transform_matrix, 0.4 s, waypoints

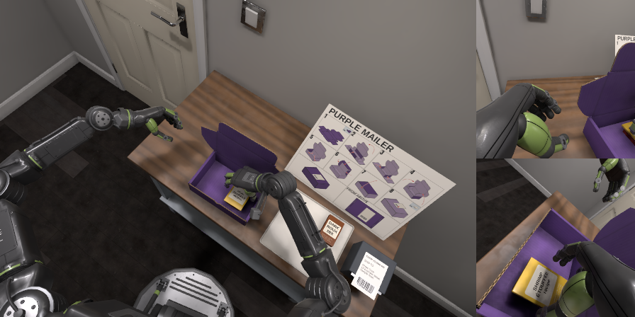R 517 -56 915, 0 0 -100, 21 98 0, 81, tips 14 -1 125, 24 94 125, 6 95 125, -10 40 66, -22 40 58. L 595 214 1008, -3 -70 -71, -97 19 -15, 34, tips 15 -22 124, 21 -72 125, 4 -71 125, -12 -72 121, -27 -74 110. Base. Camera 219 -92 1810, 41 9 -91, 35 -93 7
right matrix: -0.977 0.213 0.001 0.517 0.213 0.977 -0.004 -0.056 -0.002 -0.004 -1.000 0.915; gripper: 0.081; thumb: 0.014 -0.001 0.125; index: 0.024 0.094 0.125; middle: 0.006 0.095 0.125; ring: -0.010 0.040 0.066; little: -0.022 0.040 0.058
left matrix: -0.241 -0.970 -0.029 0.595 -0.687 0.192 -0.701 0.214 0.686 -0.149 -0.712 1.008; gripper: 0.034; thumb: 0.015 -0.022 0.124; index: 0.021 -0.072 0.125; middle: 0.004 -0.071 0.125; ring: -0.012 -0.072 0.121; little: -0.027 -0.074 0.110
base: 0.000 0.000 0.000

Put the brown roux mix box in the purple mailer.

right matrix: -0.965 0.261 -0.002 0.499 0.261 0.965 -0.015 -0.112 -0.002 -0.015 -1.000 0.960; gripper: 0.073; thumb: 0.015 0.002 0.125; index: 0.024 0.090 0.125; middle: 0.006 0.090 0.125; little: -0.021 0.039 0.059
left matrix: -0.241 -0.970 -0.029 0.594 -0.688 0.192 -0.700 0.214 0.685 -0.149 -0.714 1.008; little: -0.028 -0.074 0.110
